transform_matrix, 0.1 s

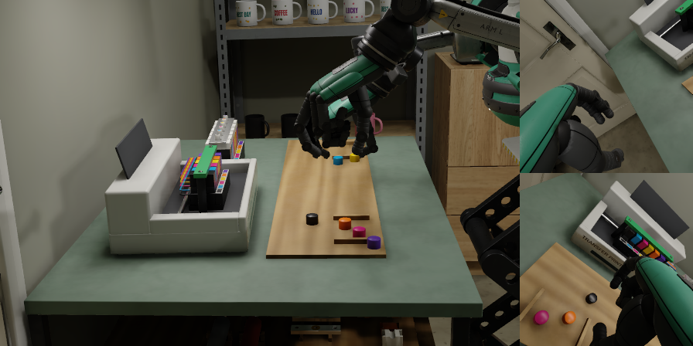R 417 139 145, 0 -1 -100, 100 4 0, 32, tips 16 14 108, 15 79 109, 7 43 74, -10 40 66, -21 39 60. L 431 430 247, 0 0 -100, -100 0 0, 43, tips 15 -18 125, 24 -76 125, 6 -76 125, -10 -40 66, -21 -39 59. Base. Camera 433 1466 528, 10 -95 -29, -99 -9 -4
right matrix: -0.044 0.999 -0.001 0.417 0.999 0.044 -0.007 0.139 -0.007 -0.001 -1.000 0.145; gripper: 0.032; thumb: 0.016 0.014 0.108; index: 0.015 0.079 0.109; middle: 0.007 0.043 0.074; ring: -0.010 0.040 0.066; little: -0.021 0.039 0.060
left matrix: 0.001 -1.000 -0.004 0.431 -1.000 -0.001 0.002 0.430 -0.002 0.004 -1.000 0.247; gripper: 0.043; thumb: 0.015 -0.018 0.125; index: 0.024 -0.076 0.125; middle: 0.006 -0.076 0.125; ring: -0.010 -0.040 0.066; little: -0.021 -0.039 0.059
base: 0.000 0.000 0.000

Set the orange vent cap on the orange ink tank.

right matrix: -0.045 0.999 -0.002 0.416 0.999 0.045 -0.005 0.140 -0.004 -0.002 -1.000 0.143; gripper: 0.033; index: 0.016 0.080 0.109; middle: 0.007 0.044 0.073
left matrix: 0.001 -1.000 -0.004 0.431 -1.000 -0.001 0.002 0.430 -0.002 0.004 -1.000 0.248; index: 0.023 -0.075 0.125
